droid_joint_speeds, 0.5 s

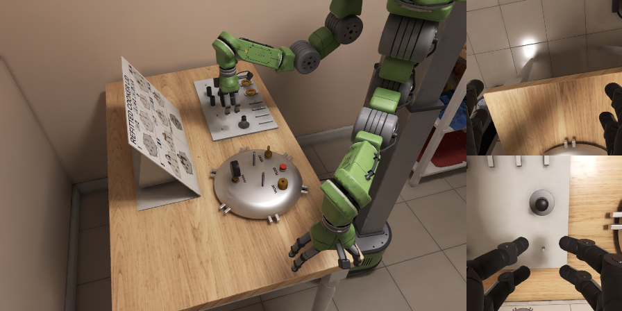R joints -9 -8 52 72 113 157 25, 487 -132 888, -1 1 -100, -10 99 1, 32, tips 18 -24 147, 18 24 147, -18 25 147, -18 -25 147. L joints 52 -7 79 39 123 144 -114, 356 552 938, 0 -1 -100, 100 -8 0, 126, tips 18 74 147, 18 -74 147, -18 -74 147, -18 74 147. Torso joints 715. Base. Camera 613 937 1730, -8 -69 -72, -99 15 -3

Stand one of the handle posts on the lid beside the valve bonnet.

[0.55, 0.49, -0.46, -0.23, 0.39, -0.47, -0.16, 0.74, 0.000, 0.000, 0.000, 0.000, 0.000, 0.000, 0.000, 0.000, 0.000, 0.000, 0.000, 0.000, 0.00, 0.00, 0.00, 0.00, 0.00, 0.00, 0.00, 0.00, 0.000, 0.000, 0.000, 0.000, 0.000, 0.000, 0.000, 0.000, 0.000, 0.000, 0.000, 0.000, 0.000, 0.000, 0.000, 0.000]
